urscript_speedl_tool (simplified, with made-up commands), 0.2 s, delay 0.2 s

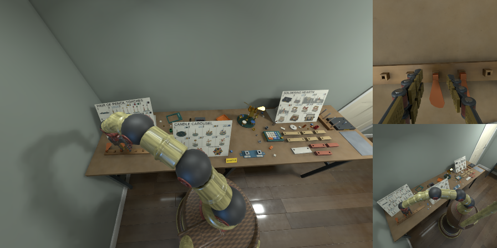R -452 864 434, 1 100 0, -100 1 -4, 43. Base. Camera 937, 0 79 61, 100 -1 0

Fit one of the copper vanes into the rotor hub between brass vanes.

speedl(in_tool([0.002, 0.001, 0.017, 0.00, 0.00, 0.00]), a=5)
rq_move(203)
set_base([0.000, 0.000, 0.00])
